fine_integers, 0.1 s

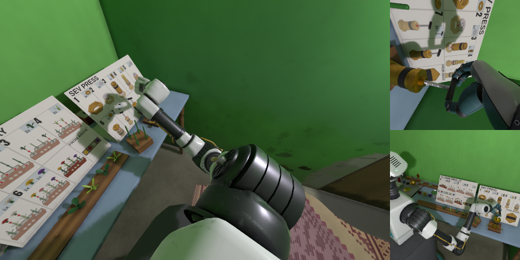R 583 -450 205, 36 -75 -55, 91 40 5, 45, tips 15 18 124, 24 85 126, 6 72 125, -10 43 56, -22 42 51. Base. Head -56 47. Camera 76 -53 624, 33 -57 -75, -83 -56 7
58317,-45041,20541,12380,18422,-6017,4548,1477,1787,12382,2364,8474,12556,630,7196,12459,-1048,4336,5561,-2201,4165,5068,0,0,0,-9793,8210

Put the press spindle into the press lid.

58326,-44922,20450,13647,17716,-6749,3054,1674,3585,12022,2102,6513,12348,716,7343,12549,-1024,4280,5562,-2138,4122,5106,4,-2,4,-9788,8209
